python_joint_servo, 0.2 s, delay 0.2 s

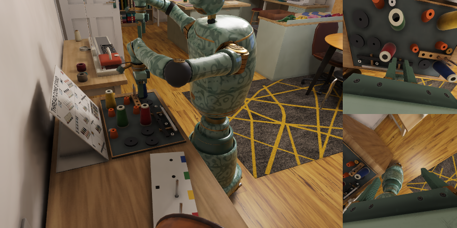R joints 164 76 -126 118 -118 138 -172, 360 -385 295, 0 0 -100, -34 -94 0, 110. L joints 105 30 -91 107 131 -111 113, 455 102 147, 0 1 -100, 1 -100 -1, 19. Torso joints 287. Base. Camera 581 1083 666, -23 -81 -54, -96 26 1
right.servo_j([2.857, 1.333, -2.200, 2.052, -2.057, 2.405, -2.999])
right.gripper.move(0.110)
left.servo_j([1.830, 0.532, -1.587, 1.876, 2.284, -1.933, 1.977])
left.gripper.move(0.019)
torso.move(0.287)
base.move(0.000, 0.000, 0.000)

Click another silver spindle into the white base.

right.servo_j([2.859, 1.334, -2.199, 2.051, -2.056, 2.407, -3.001])
left.servo_j([1.830, 0.227, -1.594, 1.649, 2.265, -1.898, 2.077])
